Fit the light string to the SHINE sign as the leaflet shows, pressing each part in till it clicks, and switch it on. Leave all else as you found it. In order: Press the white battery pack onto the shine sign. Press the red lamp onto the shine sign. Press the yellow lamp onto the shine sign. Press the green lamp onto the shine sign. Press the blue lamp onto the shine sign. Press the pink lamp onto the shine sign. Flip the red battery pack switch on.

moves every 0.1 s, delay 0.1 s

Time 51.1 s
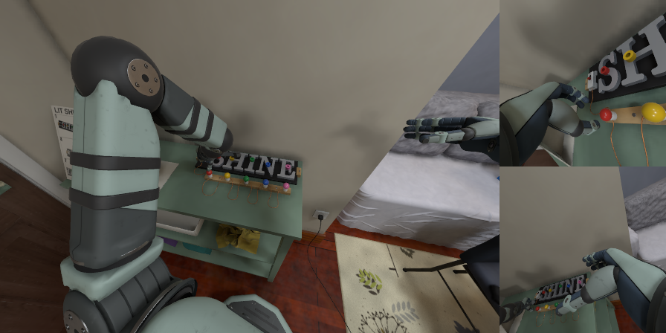C546 R573539313415530542550525583081t513490603i518589604m503590605r489590602e612540205 L454615366484599499545507411035t513485605i520437605m505437605r492466555e455516306

L498502499501493489500
L498501499501496493500
L499500500501498497500
L499500499500499499500
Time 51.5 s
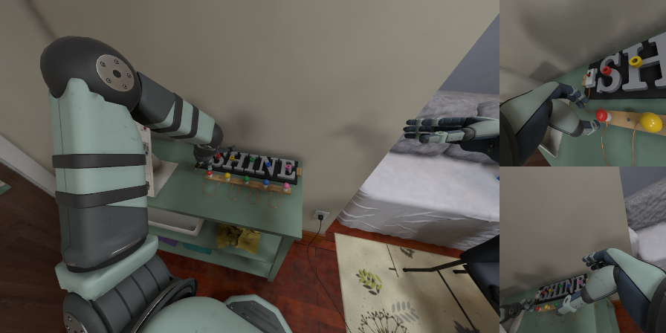C546 R573539313415530542550525583081t513490603i518589604m503590605r489590602e612540205 L454616366500600500555500417035t513485605i520437605m505437605r492466555e448516306

L500500499
hold
hold
hold
L499507499
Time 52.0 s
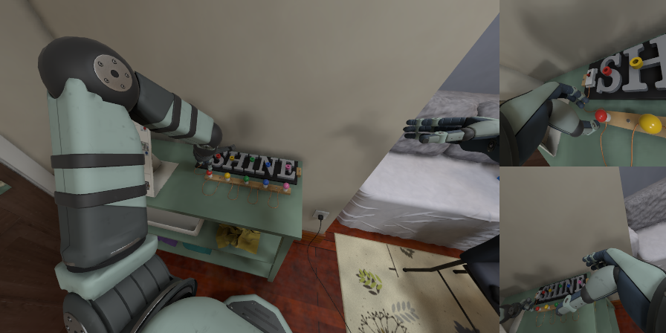C546 R573539313415530542550525583081t513490603i518589604m503590605r489590602e612540205 L454616366500600500556500417035t513485605i520437605m505437605r492466555e448516306

L500515498t500499500i500501500m500501500
L500520498
L500521498t500498500i500502500
L500519498i500501500
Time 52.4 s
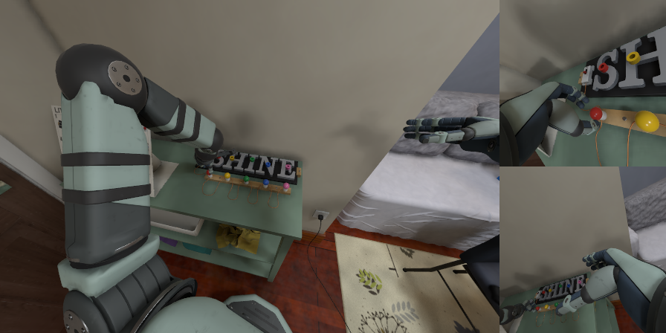C546 R573539313415530542550525583081t513490603i518589604m503590605r489590602e612540205 L454622366500600500556500417034t513484605i520438605m505438605r492466555e449520310

L500515499t500493499i500503500m500503500r500500499
L499508499t500498500i500501500m500501500r499500500
L499502499t500496500i500502500m500501500r499500500
Lt500501500i500501500m500501500r500500501
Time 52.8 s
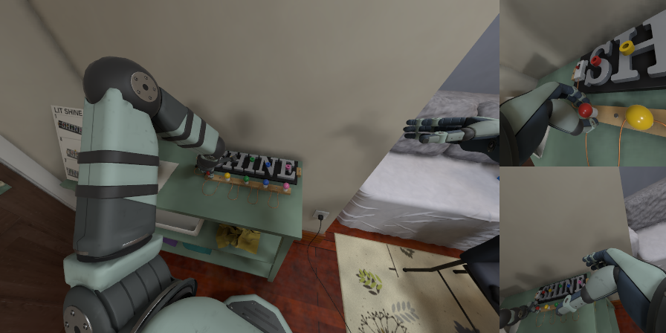C546 R573539313415530542550525583081t513490603i518589604m503590605r489590602e612540204 L454628366500600500556500417028t513480604i520440605m505439605r491466555e450522312

Lt500499500i500502500
Lt500497500i500505500m500504500
Lt500496500i500505500m500504500
Lt500496500i500505500m500504500
Lt500496500i500505500m500505500
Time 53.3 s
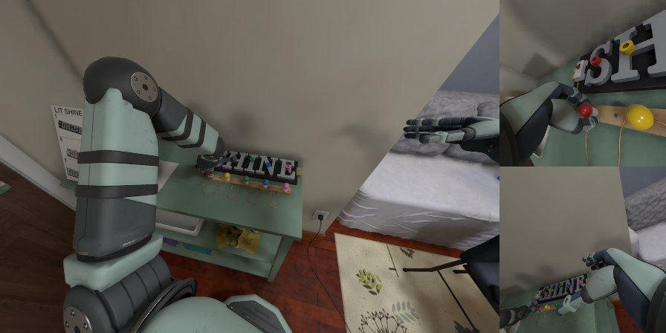C546 R573539313415530542550525583081t513490603i518589604m503590605r489590602e612540204 L454628366500600500556500417021t513477604i520445605m505443605r492466556e450522312

Lt500496500i500505500
Lt500496500i500506500m500505500
Lt500501500i500500499m500505500
Li499500499m500505500
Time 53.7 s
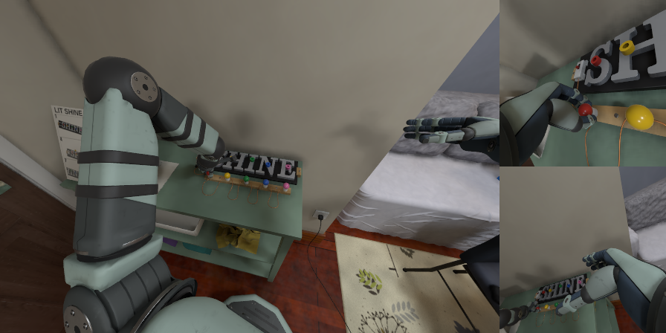C546 R573539313415530542550525583081t513490603i518589604m503590605r489590602e612540205 L454628366500600500556500417014t513474605i521448606m505448605r492466556e450522312

Lt501491497i499506498m500502498r500500499
Lt501482494i498510497m500504497r500500497
Lt501482494
Lt501485495i498509497m500505497
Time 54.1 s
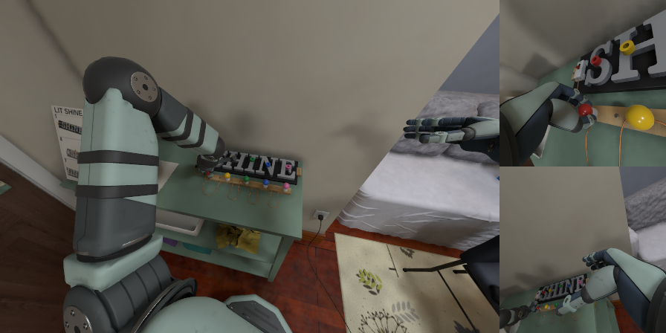C546 R573539313415530542550525583081t513490603i518589604m503590605r489590602e612540204 L454628366500600500556500417011t513473604i520449605m505449605r492466555e450522312

L499495499i498510497r500500498
L499490500t502486496m500506498r500500498
L501482506r500500498
L503478513
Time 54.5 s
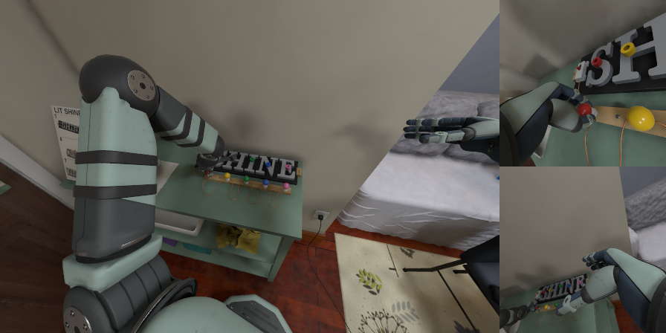C546 R573539313415530542550525583081t513490603i518589604m503590605r489590602e612540204 L454625366500600500556500417011t512473604i520450606m505449605r492466552e450520310

L505478524r500500498
L507481534
L509488539
L509493539r500499498
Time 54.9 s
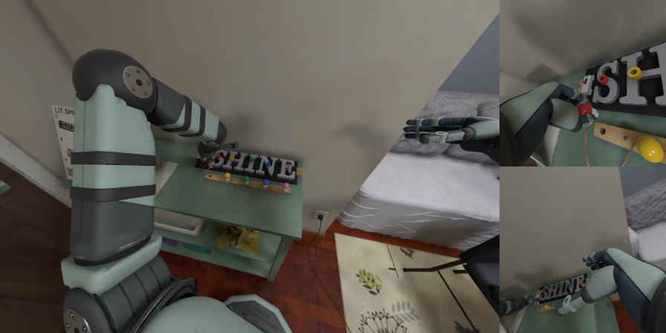C546 R573539313415530542550525583081t513490603i518589604m503590605r489590602e612540205 L457617376500600500556500417011t512473604i520450606m505449605r492466550e451520311

L508497533
L506498526
L503499517
L501500510r500499499
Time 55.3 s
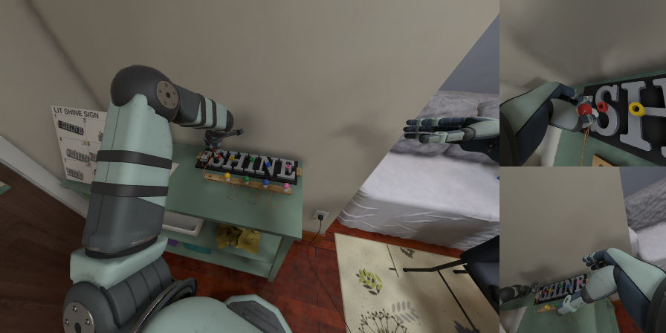C546 R573539313415530542550525583081t513490603i518589604m503590605r489590602e612540204 L460616390500600500556500417011t512473604i520450606m505449605r492465548e457526315

L500501504
L500501501
L500501499
hold
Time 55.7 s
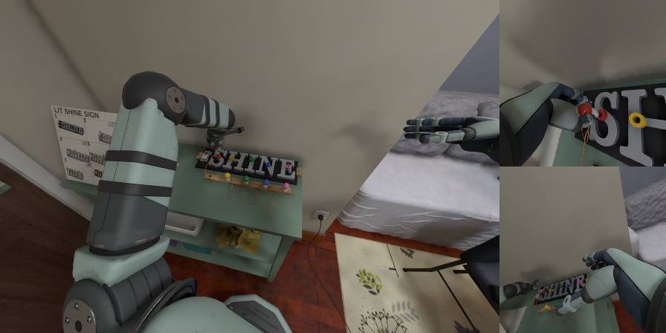C546 R573539313415530542550525583081t513490603i518589604m503590605r489590602e612540204 L460616393500600500556500417011t512473604i520450606m505449605r492464547e458528317

hold
L499500499
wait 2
L499500499
L498502499501500499500
L497504500502500499500
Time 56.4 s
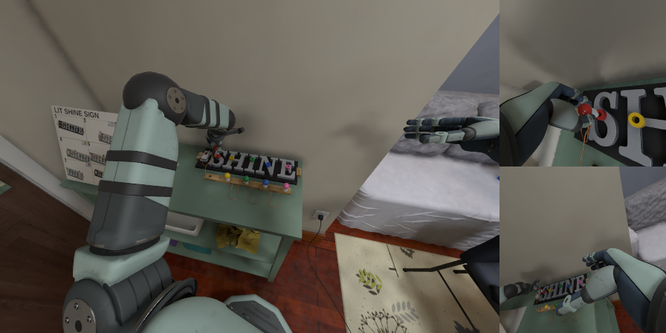C546 R573539313415530542550525583081t513490603i518589604m503590605r489590602e612540204 L461617393500600500556500417011t512473604i520450606m505449605r492464547e458528317

L497504500502500499500
L498504500
L498504500
L499505499
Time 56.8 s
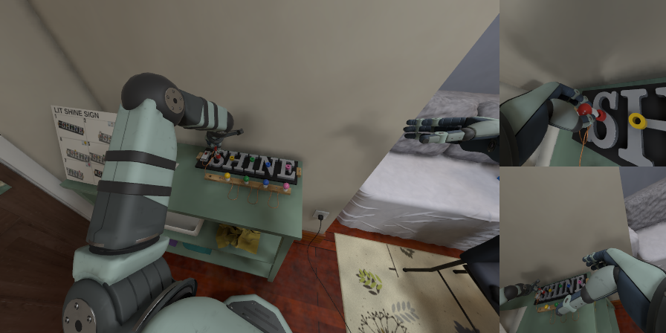C546 R573539313415530542550525583081t513490603i518589604m503590605r489590602e612540204 L460619393501600502556501417011t512473604i520450606m505449605r492464547e457529317

L499505499
L499506498t503485495i498511496r500499500
L499508499t504483494i498512496m500506497
L499510499t502480493m500508497
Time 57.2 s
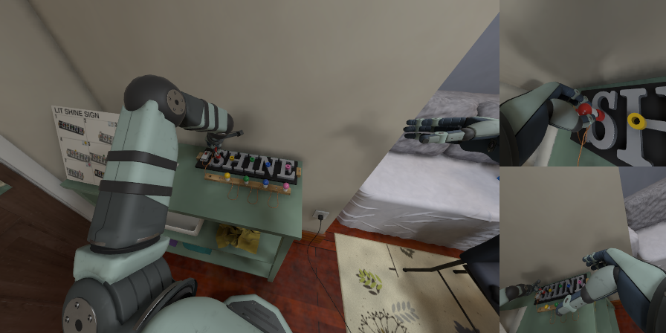C546 R573539313415530542550525583081t513490603i518589604m503590605r489590602e612540205 L460620394501600503556502417010t513473604i520450606m505450605r492464547e457530319

L499512498t502479492m500508497
L498514498
L497516498
L498513498
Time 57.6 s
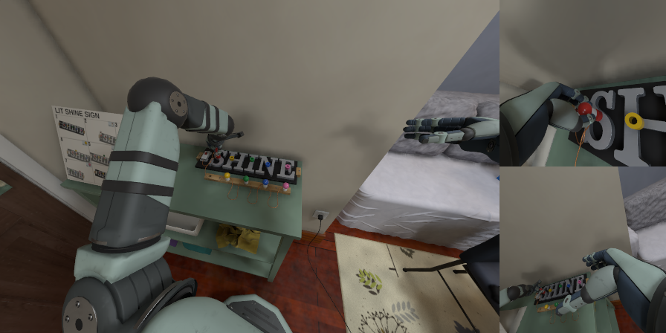C546 R573539313415530542550525583081t513490603i518589604m503590605r489590602e612540205 L460621394501600504556503417009t513472604i521450606m505450605r492463547e457531320

L498516498
L498500501500500500500
hold
hold
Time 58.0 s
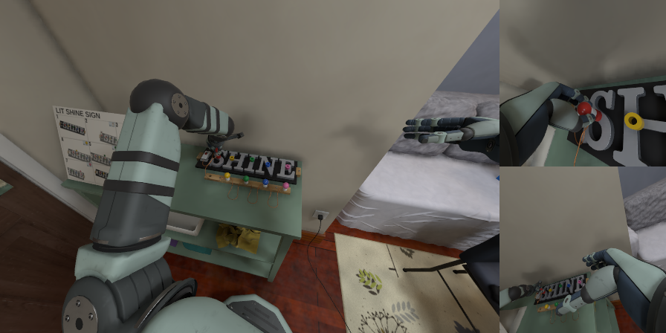C546 R573539313415530542550525583081t513490603i518589604m503590605r489590602e612540206 L460621395501600504556503417010t512472604i521450606m505449605r492463547e457531320

Lt503478492i497512496m499509496
hold
hold
L498501498504500500500
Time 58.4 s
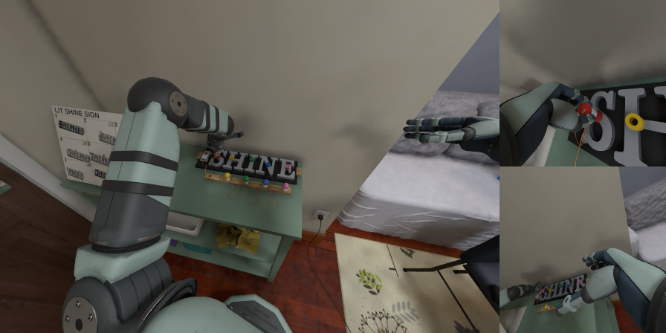C546 R573539313415530542550525583081t513490603i518589604m503590605r489590602e612540205 L460621394501600504556503417009t512472604i520450606m505450605r492463547e457531319

L498501496508500500500
L498501496509500500500i497513495
L498501496508500500500
hold
